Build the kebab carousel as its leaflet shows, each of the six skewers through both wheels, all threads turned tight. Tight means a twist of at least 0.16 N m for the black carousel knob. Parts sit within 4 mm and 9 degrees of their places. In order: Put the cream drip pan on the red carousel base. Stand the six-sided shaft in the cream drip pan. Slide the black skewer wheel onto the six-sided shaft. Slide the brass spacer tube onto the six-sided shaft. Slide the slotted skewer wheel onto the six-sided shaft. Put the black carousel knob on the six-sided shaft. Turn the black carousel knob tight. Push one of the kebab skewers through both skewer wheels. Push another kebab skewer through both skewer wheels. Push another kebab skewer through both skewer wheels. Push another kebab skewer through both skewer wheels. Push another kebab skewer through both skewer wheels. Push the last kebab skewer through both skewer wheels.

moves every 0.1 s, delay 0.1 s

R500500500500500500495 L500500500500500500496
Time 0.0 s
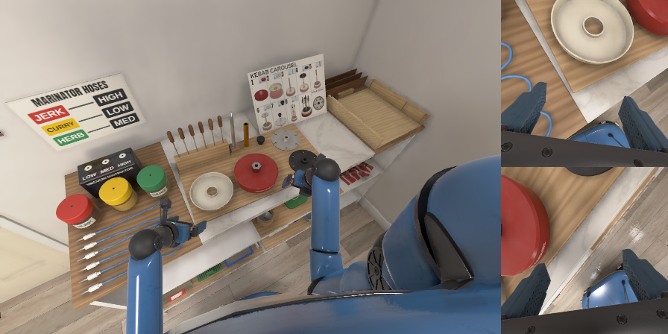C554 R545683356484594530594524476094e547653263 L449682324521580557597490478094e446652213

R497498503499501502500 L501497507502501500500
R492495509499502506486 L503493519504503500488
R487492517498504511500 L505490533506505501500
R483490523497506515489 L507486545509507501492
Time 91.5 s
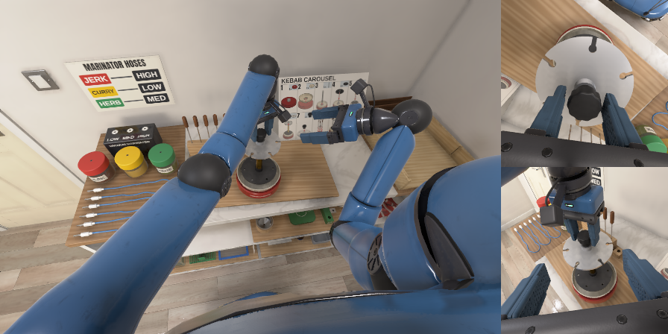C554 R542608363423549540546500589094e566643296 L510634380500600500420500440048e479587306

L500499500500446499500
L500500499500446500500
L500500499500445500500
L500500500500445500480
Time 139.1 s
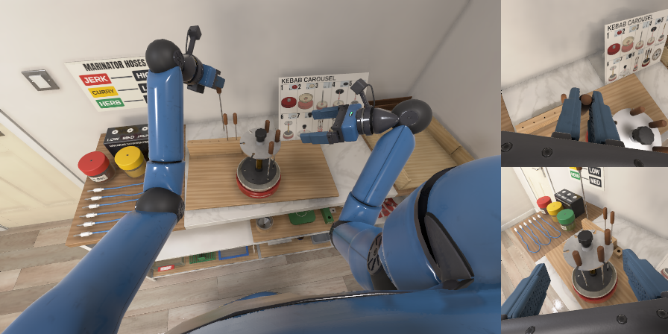C554 R542608363422549540546500589094e566643296 L479597401538566565586500450015e451611303

L530474462500511500500
L532479460500511499500
L534484459499510499500
L535491458499510500500
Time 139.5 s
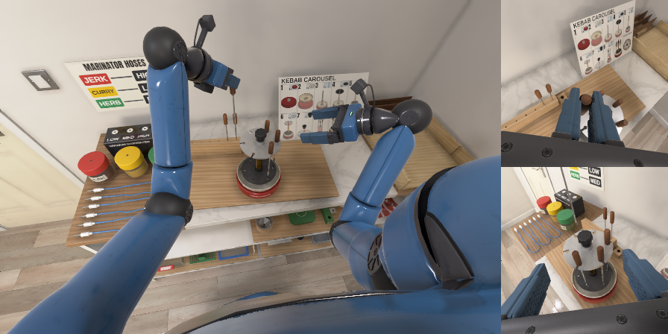C554 R542608363422549540546500589094e566643296 L490587385546566559579500438015e456612301

L534498460500510500500
L525507471500508500500
L515512484500505500500
L506510493
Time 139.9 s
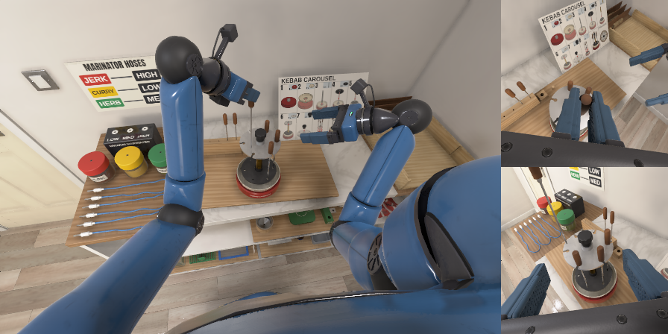C554 R542608363422549540546500589094e565643296 L504587369554566552570500428015e462616298

hold
hold
hold
hold
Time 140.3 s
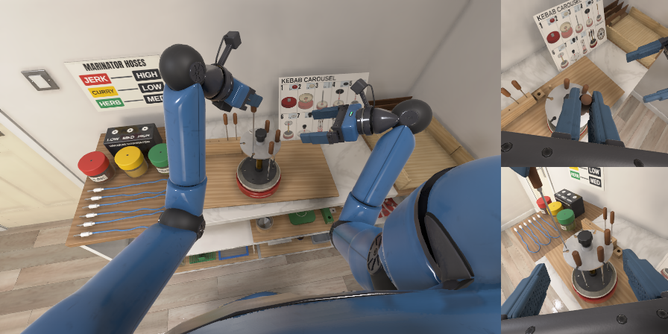C554 R542608363423549540546500589094e566643296 L505589368555566552569500427015e463618296

L501501499499500500500
L502503499
L501504500
L500505500
L499505500
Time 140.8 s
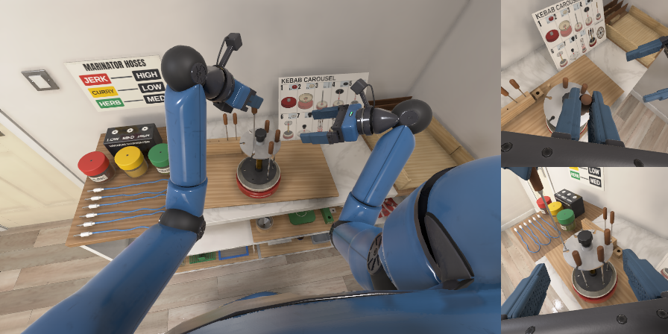C554 R542608363423549540546500589094e566643296 L505590368555566551569499427015e462618296

L500505500
L500504499
L500503499
hold
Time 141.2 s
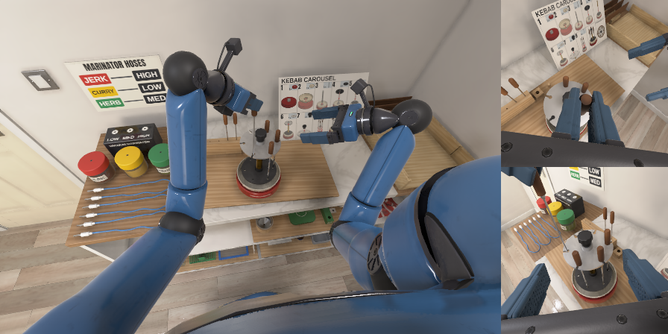C554 R542608363423549540546500589094e566643296 L505592368555566551569499427015e462620294

hold
L500510500
L500521500
L500530499
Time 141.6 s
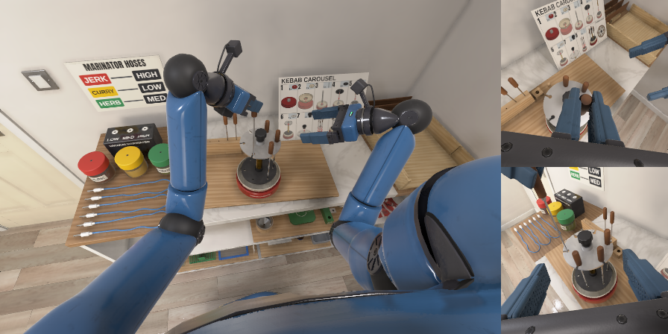C554 R542608363423549540546500589094e566643296 L505594368555566551569499427015e462621293

L499537499501500501500
L499540499
L500540500
L500539500
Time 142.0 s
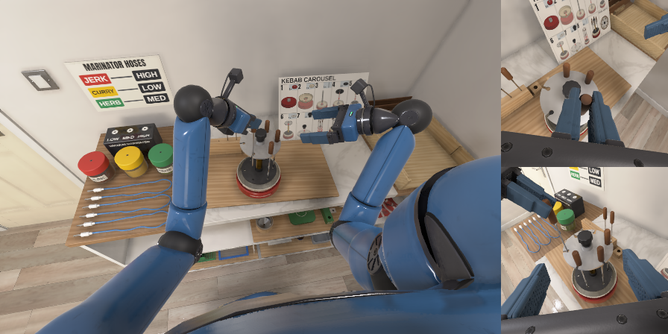C554 R542608363423549540546500589094e566643296 L505610367554566551569500427015e460630285

L500538499
L500532499
L500523500
L500511500
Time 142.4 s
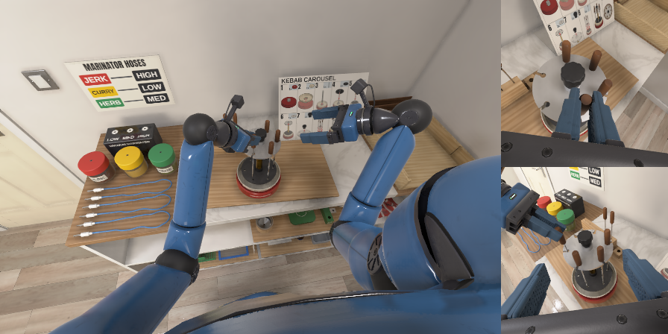C554 R542608363423549540546500589094e566643296 L505626367554566551569500427015e458637276

L500503499
hold
hold
L500500500
